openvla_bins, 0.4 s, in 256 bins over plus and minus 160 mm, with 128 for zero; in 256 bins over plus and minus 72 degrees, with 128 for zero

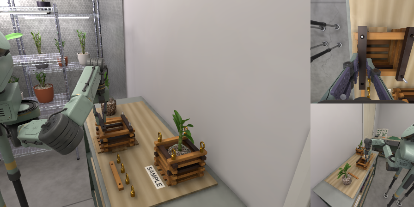R -249 71 1017, -2 91 41, 92 -14 36, 17. Base. Camera 1454, 2 -91 -41

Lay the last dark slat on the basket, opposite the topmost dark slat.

128 145 136 128 128 128 20 128 128 128
